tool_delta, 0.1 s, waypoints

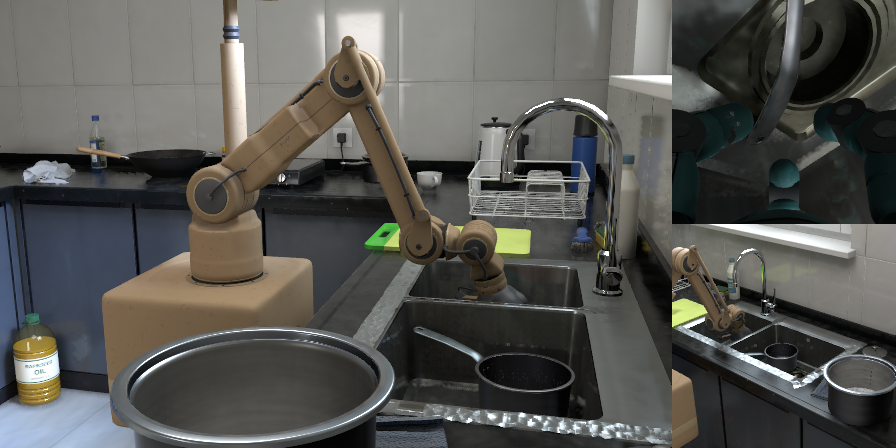R 335 524 1337, 34 94 4, 93 -34 11, 44, tips 0 -33 120, 28 16 119, -28 16 120. Camera 569, 0 21 98, 100 2 0

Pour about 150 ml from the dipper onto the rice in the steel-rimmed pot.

R500499452501499500515t500492500i506504500m494504500
